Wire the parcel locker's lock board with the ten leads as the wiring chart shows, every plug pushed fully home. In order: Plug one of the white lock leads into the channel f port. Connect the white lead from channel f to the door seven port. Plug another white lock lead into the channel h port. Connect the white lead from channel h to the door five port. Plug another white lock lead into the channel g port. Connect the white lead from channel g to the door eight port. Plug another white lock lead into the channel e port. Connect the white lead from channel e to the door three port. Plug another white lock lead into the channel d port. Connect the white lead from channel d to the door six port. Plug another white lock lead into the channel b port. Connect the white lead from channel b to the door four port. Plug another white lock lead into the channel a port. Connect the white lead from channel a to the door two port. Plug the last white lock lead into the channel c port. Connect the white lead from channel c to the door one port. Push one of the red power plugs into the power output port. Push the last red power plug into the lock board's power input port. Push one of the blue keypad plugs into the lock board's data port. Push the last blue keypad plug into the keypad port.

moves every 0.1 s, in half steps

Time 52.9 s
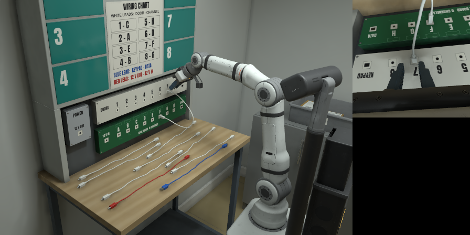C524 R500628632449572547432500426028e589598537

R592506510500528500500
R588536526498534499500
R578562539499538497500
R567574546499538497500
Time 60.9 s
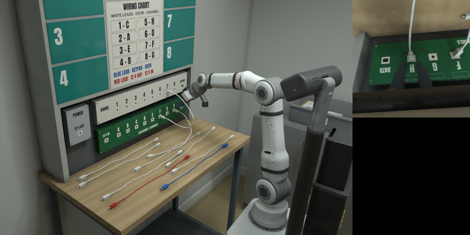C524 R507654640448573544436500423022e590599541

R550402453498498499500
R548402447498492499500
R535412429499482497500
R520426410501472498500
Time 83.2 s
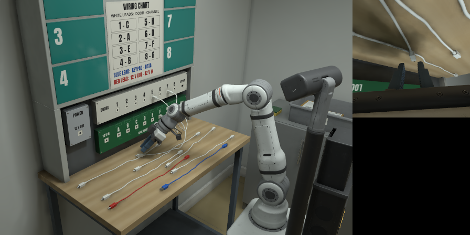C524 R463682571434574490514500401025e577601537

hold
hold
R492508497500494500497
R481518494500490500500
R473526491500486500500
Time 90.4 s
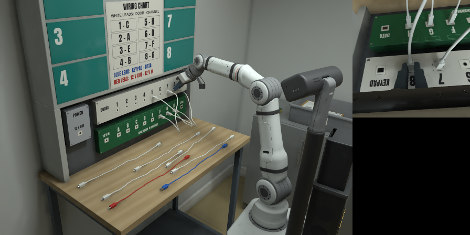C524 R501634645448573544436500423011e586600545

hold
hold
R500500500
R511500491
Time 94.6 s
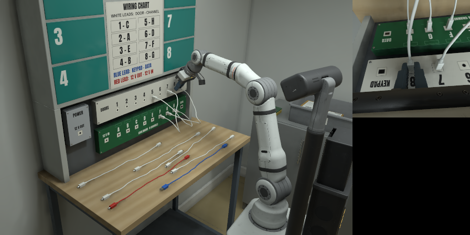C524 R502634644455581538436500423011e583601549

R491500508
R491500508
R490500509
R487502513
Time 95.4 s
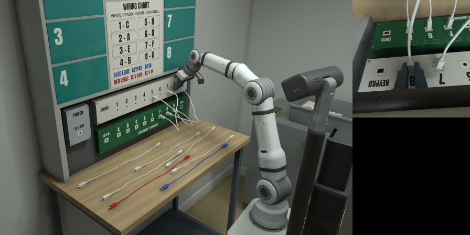C524 R501634645455581537436500423011e582602550

R520502486
R529500478
R527508477
R521520482499500497500
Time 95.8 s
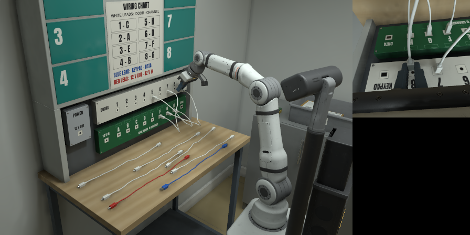C524 R506635641454580538436500423011e586600545

R513532487
R509540492
R504542495
R506538496
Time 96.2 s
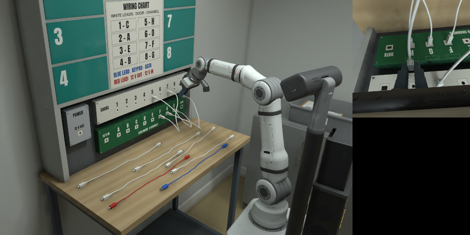C524 R508642640455581538436500423011e588599543

R503524497
hold
hold
hold
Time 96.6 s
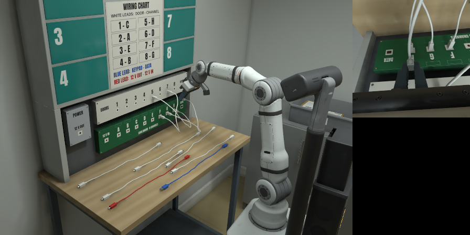C524 R508646639455581538436500423011e589599542

R497484503
R492470506
R489460509
R489458509501500503500
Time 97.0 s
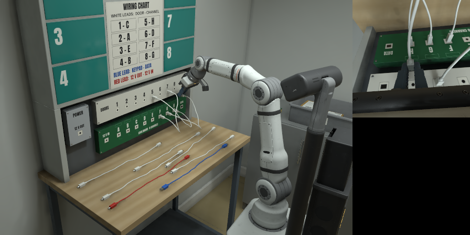C524 R507641640455581538436500423011e587599544

R491460508
R494466506
R496480505
hold
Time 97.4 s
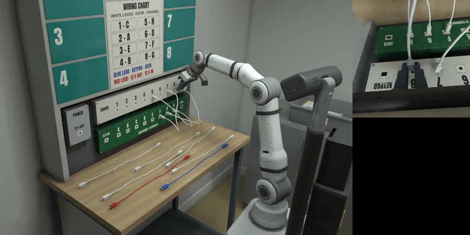C524 R505634642455581538436500423011e586600545

hold
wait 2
R497500501
R494500504
R491500508
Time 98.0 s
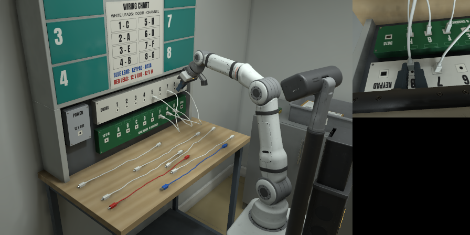C524 R505634642455581538436500424011e586600546

R491498508502500501500
R491498508
R491500508
R490500509
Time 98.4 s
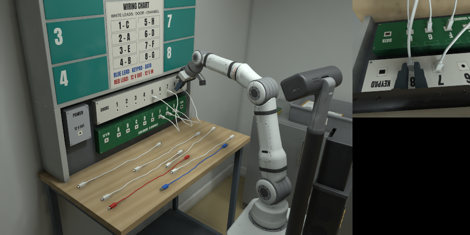C524 R503634644454580539436500424011e584601547

R491500508
R491500508
R491500508
R491500508
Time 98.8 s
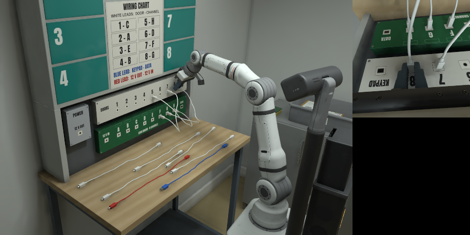C524 R501634645455580538436500423011e583602549

R488500511
R485502514501500503500
hold
hold
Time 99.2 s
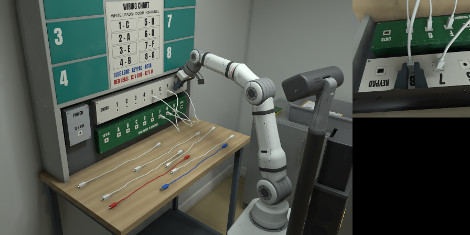C524 R501634645455581537436500423011e582602551

R500502500
R518502485
R536502468
R550496453
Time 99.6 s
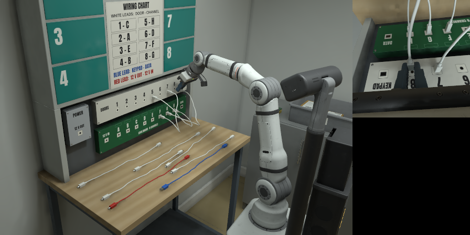C524 R505635642454580539436500423011e586600545

R546496440500494500500
R534492425500488500500
R511486405502480501500
R489484391502474501500
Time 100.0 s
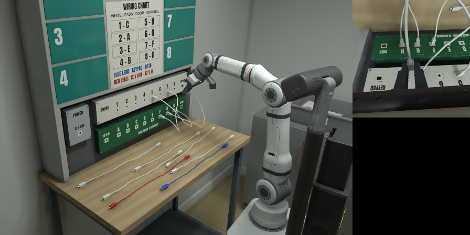C524 R511633625449579535443501418011e595597533

R465492385502468501500
R452502387501466503500
R437520394501466503500
R429532400501466503500
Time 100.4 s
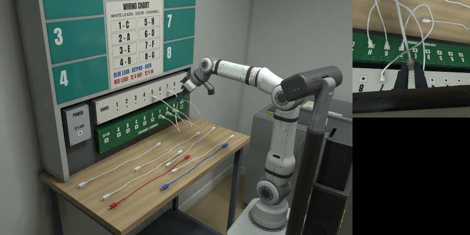C524 R501635602442578525463502407011e601596524

R424544407499466502500
R424552413499466504500
R425564422501466504500
R428574427501466504500
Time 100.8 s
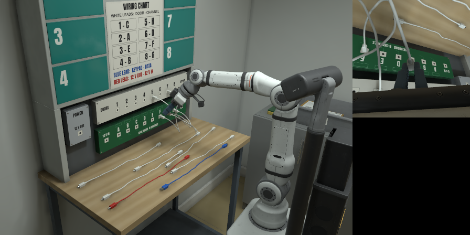C524 R487646585436576511485502401011e600596525

R431584434501466503500
R435590442499468502500
R441596450499468504500
R448600459499468504500
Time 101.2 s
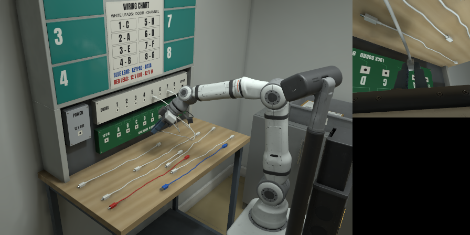C524 R475664574434575496508502400011e592597530

R460602469501470504500
R469602479499472502500
R479594487499476502500
R485580493499480502500
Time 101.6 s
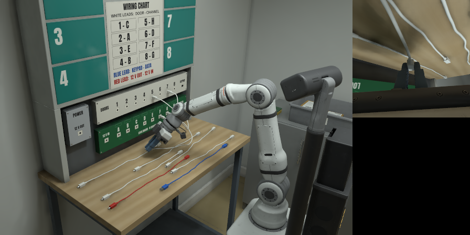C524 R469683570434574484526502403011e580600536

R492558497
R496538499500496500500
R500518500
R500506500
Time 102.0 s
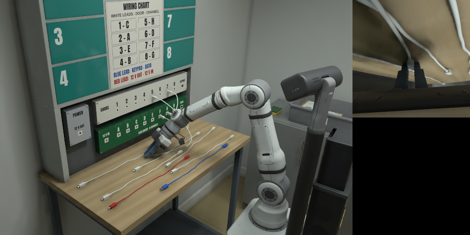C524 R468690569434573482529502404011e575601539

hold
hold
R500500500500500500500
hold
hold
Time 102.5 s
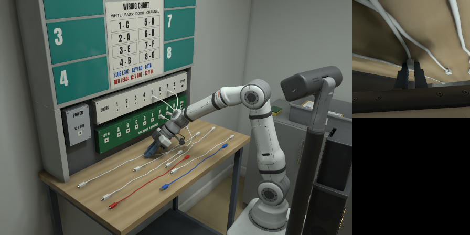C524 R468690569434573481529502404011e576601539

hold
R500500500500500500510
R500500500500500500507
hold
hold
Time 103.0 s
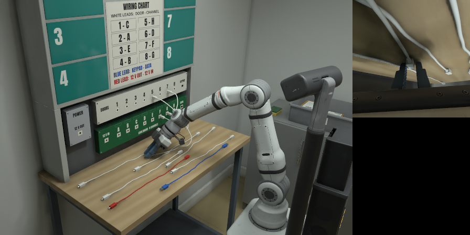C524 R468689569434573481529502404018e576601539

R502502501
R508504503
R511506504501500498482
R511508504
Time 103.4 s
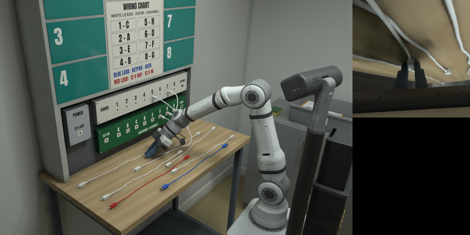C524 R469690569434573481529502404012e576601539

hold
hold
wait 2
R500500500500500500500
hold
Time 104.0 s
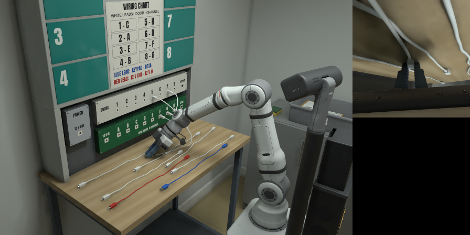C524 R469689570434573481529502404011e576601539

hold
hold
R500500500500500500514
hold
hold
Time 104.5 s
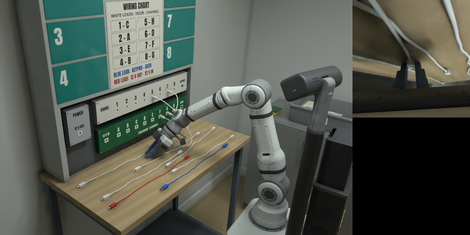C524 R469689570434573481529502404019e576601539

hold
R500500500
hold
R502500501
R509500503501500498500
R517500506
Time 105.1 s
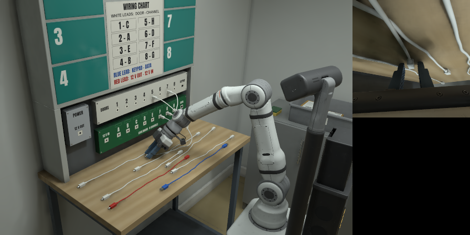C524 R470689570434573481529502404025e577601539

R515500505
hold
hold
R500500500500498500475
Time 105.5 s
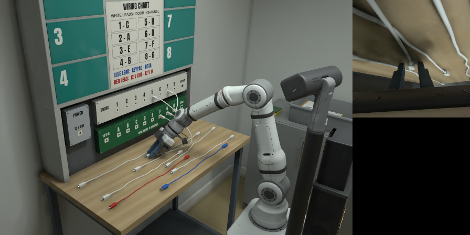C524 R472689571435573481529502404025e578601539

hold
hold
hold
hold
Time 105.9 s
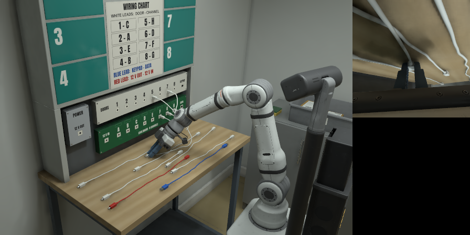C524 R472690571435573481530502405011e578601539

hold
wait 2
R501476496498502499500
R506448494498506499500
R520418492498516499500
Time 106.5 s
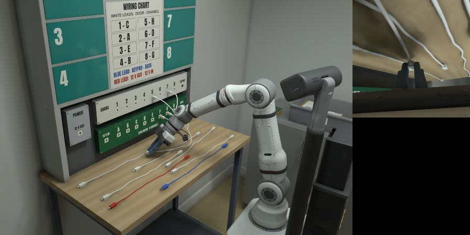C524 R472685570435573481528501404011e580600537

R536404493498526499500
R551396507500532500500
R562400523500534500500
R568408542500534500500
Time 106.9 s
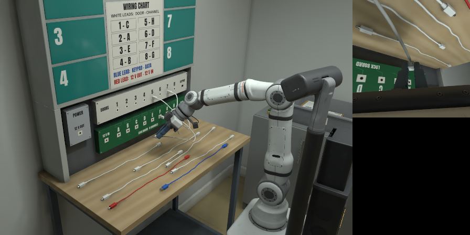C524 R483663572432573496506500400011e596597527

R569414551500534500500
R570418560500534500500
R572424567500534500500
R572428573500534500500
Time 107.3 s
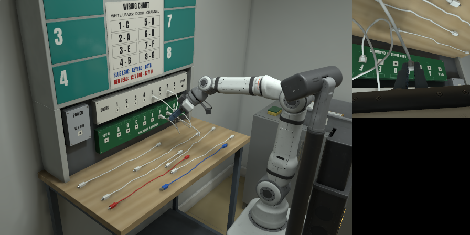C524 R497647585433573512482500402011e607597520

R571432577501534498500
R568436585501534498500
R564444591501536498500
R558456602500536500500
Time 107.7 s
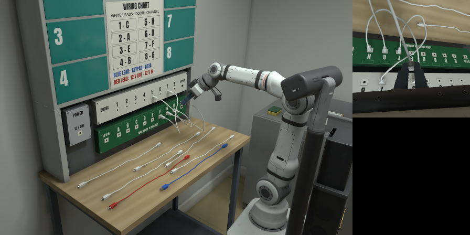C524 R509636599437573526462500407011e608597516

R549470612500536500500
R531490620500534500500
R511506622501530498500
R488518616503522499500
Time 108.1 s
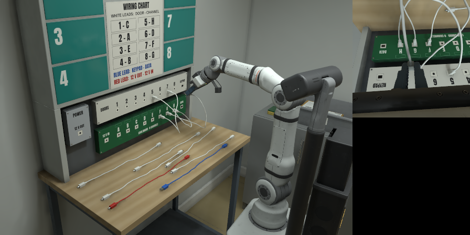C524 R516632625446574540440500420011e602596524

R468520605502516501500
R459514577
R460508550
R475502523
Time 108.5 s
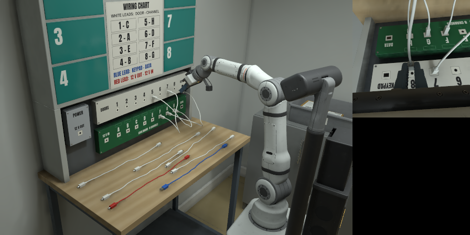C524 R509635638448573543436500423011e593598537

hold
hold
hold
hold
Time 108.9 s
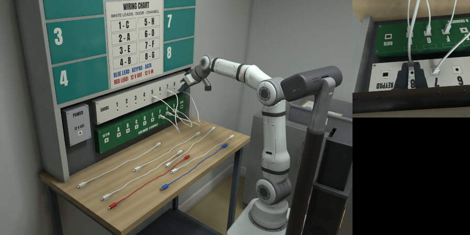C524 R508635639447573543436500423011e592598538

hold
hold
R490496509500502500500
R479494518
R476496521
